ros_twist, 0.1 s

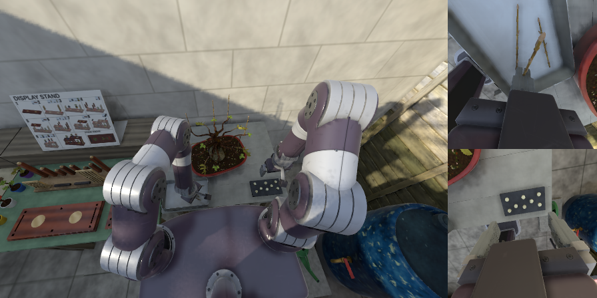R 302 -283 209, 13 -5 -99, -1 -100 5, 94. L 301 93 55, 16 -6 -99, 76 -63 16, 2. Base. Camera 11 -12 893, 55 -8 -83, -15 -99 0

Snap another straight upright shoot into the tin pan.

right_twist: {linear: {x: 0.000, y: 0.000, z: 0.000}, angular: {x: 0.00, y: 0.00, z: 0.00}}
right_gripper: {position: 0.094}
left_twist: {linear: {x: 0.003, y: 0.004, z: -0.088}, angular: {x: 0.00, y: 0.00, z: 0.00}}
left_gripper: {position: 0.000}
cmd_vel: {linear: {x: 0.000, y: 0.000}, angular: {z: 0.00}}
